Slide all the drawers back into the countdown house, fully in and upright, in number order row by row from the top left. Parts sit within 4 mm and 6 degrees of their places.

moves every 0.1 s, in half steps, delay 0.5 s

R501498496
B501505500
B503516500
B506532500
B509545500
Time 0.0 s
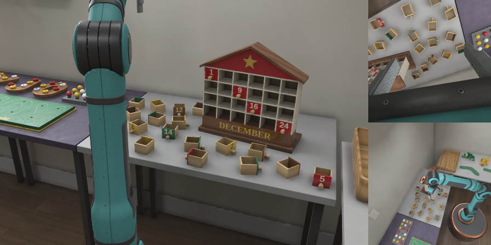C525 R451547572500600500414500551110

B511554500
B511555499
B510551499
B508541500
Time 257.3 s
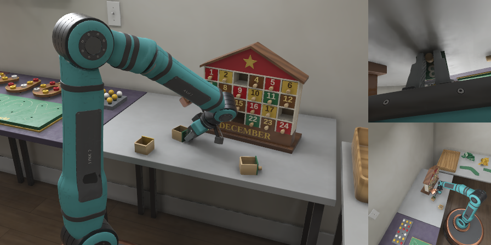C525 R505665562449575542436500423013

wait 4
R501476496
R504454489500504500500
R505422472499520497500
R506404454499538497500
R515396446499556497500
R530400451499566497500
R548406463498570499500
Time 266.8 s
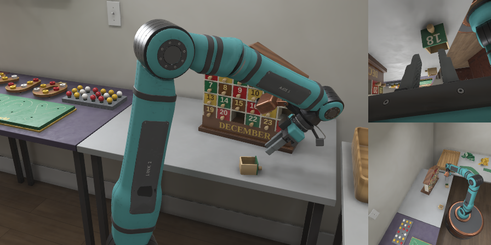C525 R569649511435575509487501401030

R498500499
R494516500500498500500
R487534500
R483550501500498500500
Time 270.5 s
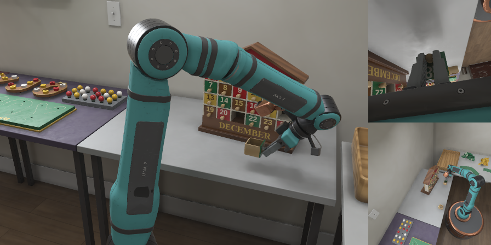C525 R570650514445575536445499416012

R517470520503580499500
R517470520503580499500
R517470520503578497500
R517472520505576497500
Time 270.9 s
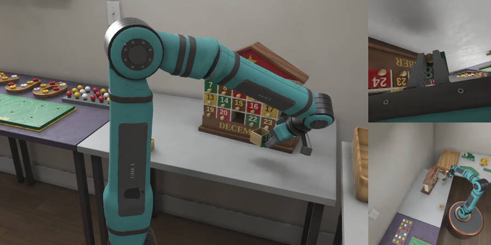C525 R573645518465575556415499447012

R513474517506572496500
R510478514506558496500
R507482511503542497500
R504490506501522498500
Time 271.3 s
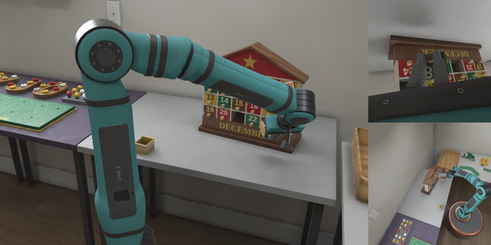C525 R576640522496574567400499494012

R501494503501510498500
hold
hold
hold
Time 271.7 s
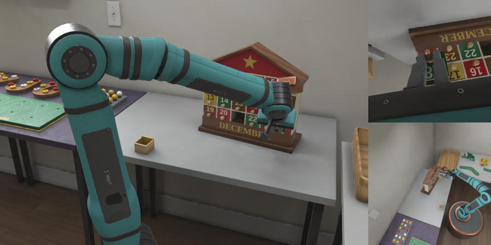C525 R580636525528572563409500541012

R506500514
R514500530
R522500543
R523498547
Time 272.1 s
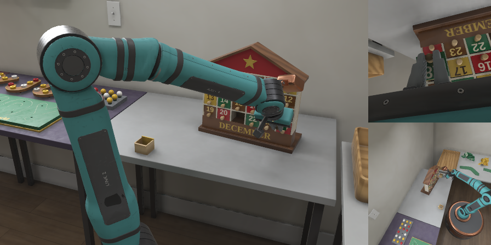C525 R580635526533572561412500548012

R523498545510498495500
R521496545520498490500
R521496540528500486500
R519496538528500486500
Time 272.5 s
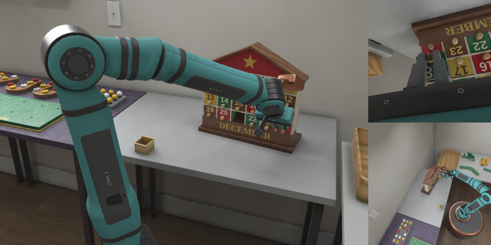C525 R582635529533572561412500548012

R516496530523500488500
R512496523518500491500
R509496518513500494500
R506496513510500495500
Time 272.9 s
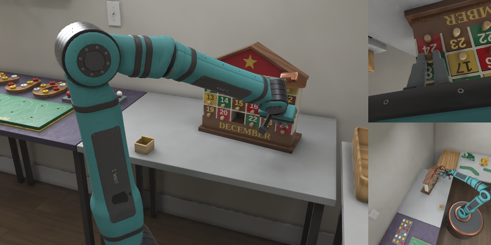C525 R587635539536564568412500547013

R504498508
R499498502503500499517
R499498502
hold
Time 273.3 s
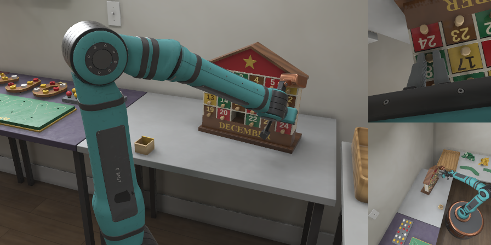C525 R590635544540553575412500547013

hold
hold
hold
hold
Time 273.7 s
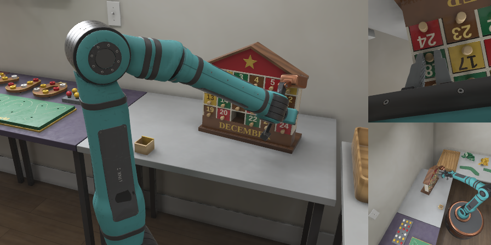C525 R590635545540551576412500547029

R485494481
R467492464498494499500
R441492460496476501500
R421496473491456501500
R408502492489438503500
R402506504486428504500
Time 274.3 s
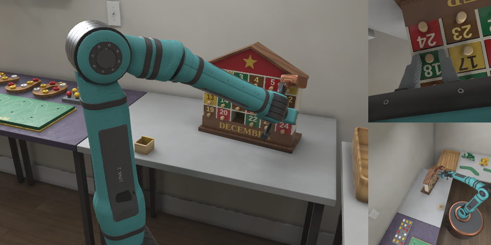C525 R590635545540551576412500547030

R400510512486422504500
R397510513485422501500
R393512512485422500500
R390510509488422498500
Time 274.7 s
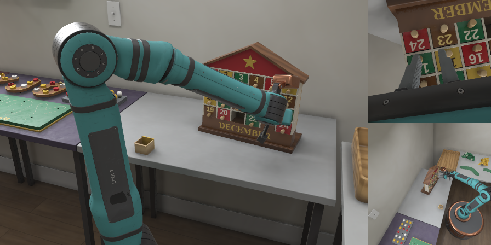C525 R580634539527554580405501531030

R389512505488420498500
R388512502489420496500
R385512499489422494500
R383512498492422493500
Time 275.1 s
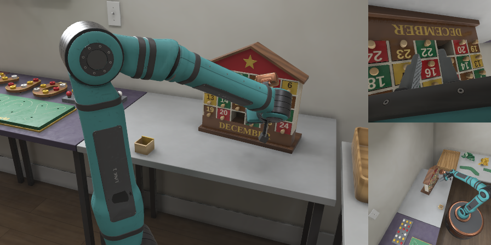C525 R559636542484562577402501479030

R384512496494422494500
R385512497494422494500
R385512497494422492500
R385512497494422492500
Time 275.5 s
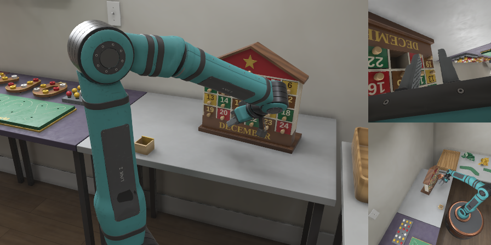C525 R542639542456568560420501440030

R387512498497422491500
R389512498499422491500
R391512501501422492500
R394512504500422494500
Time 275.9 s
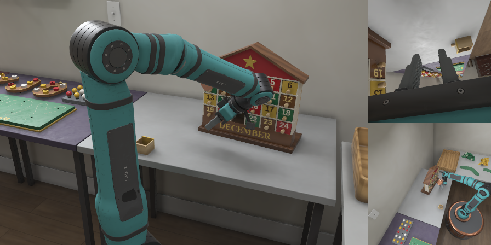C525 R521641542438572530457501410030

R400512510501422496500
R408512517501422496500
R416514526501422498500
R426516535500422500500
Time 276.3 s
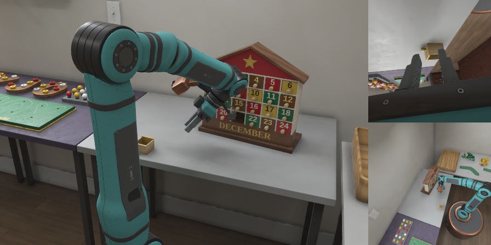C525 R498644541437578494510500401030

R438516543497424503500
R449516547497430503500
R464512541497444503500
R476508530497460503500
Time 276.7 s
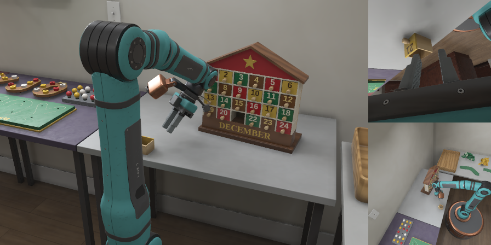C525 R483647544448580469551500414030

R489502515499480502500
hold
hold
R501498498500500500500
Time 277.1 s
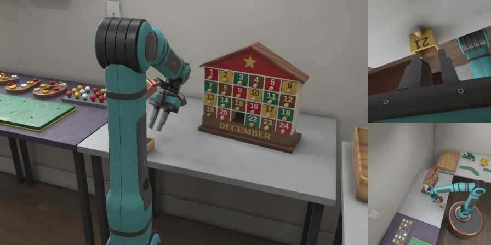C525 R473650552467578448584499446030

hold
R499500497
R498516493
R496534486500502500500
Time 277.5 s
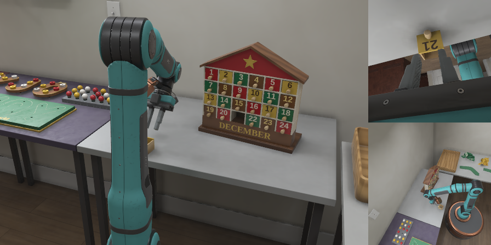C525 R470651555474578443591500458030

R495550482500504500500
R493554481
R495548484
R495540488
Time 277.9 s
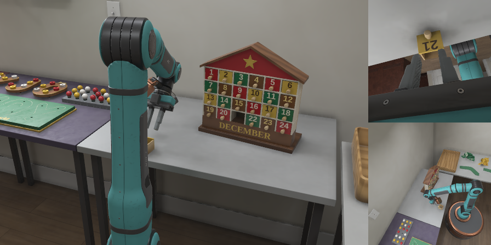C525 R470652554474578443591500458030

R497528491
R498516493
R499506496
hold
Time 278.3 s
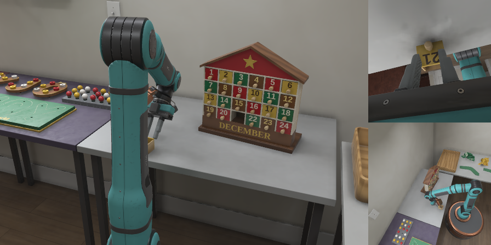C525 R469661552473578443590499456030

hold
R501498498500500500480
hold
hold
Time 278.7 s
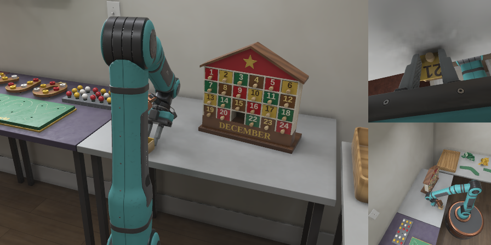C525 R469665551473578443590499456030

hold
hold
R499498497502500501497
R499498497502500501497
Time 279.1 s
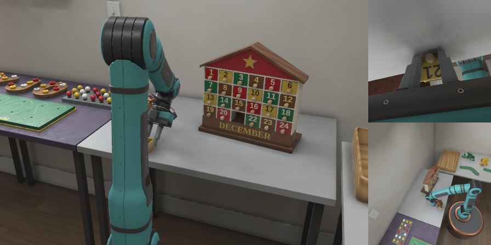C525 R469666551473578443590499456017

R499498497500500500505
hold
hold
hold
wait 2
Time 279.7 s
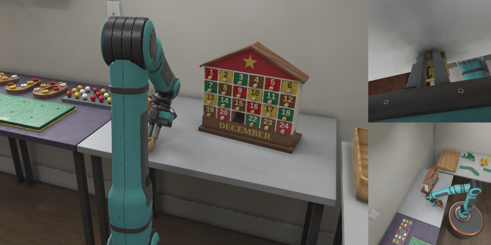C525 R469666550473578444590500456013

hold
R503498497
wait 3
R502476501502504501500
R506456502502510501500
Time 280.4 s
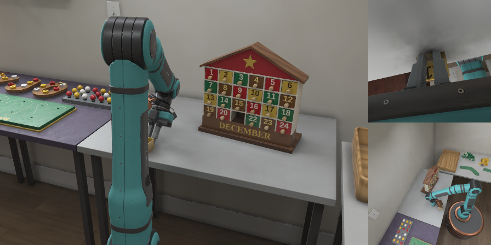C525 R468666550473578443590499456012

R514446496502526501500
R522454490501544498500
R529468482501562498500
R533478481503572499500
R538484481502576501500
